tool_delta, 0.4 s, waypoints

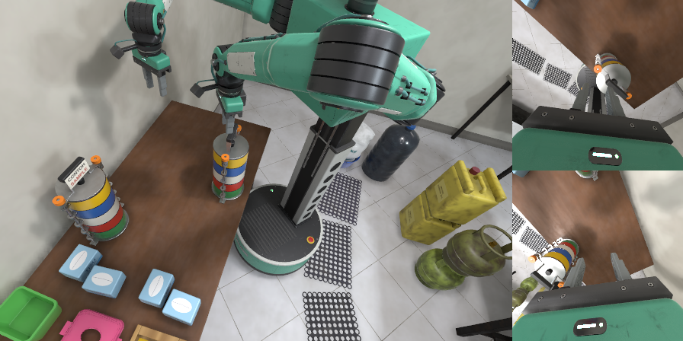R -251 533 728, 0 100 -1, -81 0 58, 50. L -14 542 599, 0 100 0, -32 0 95, 33. Base. Camera 1747, 11 78 62, 99 -13 0

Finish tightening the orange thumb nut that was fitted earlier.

R500500500 L501500497500500500500 B500500500
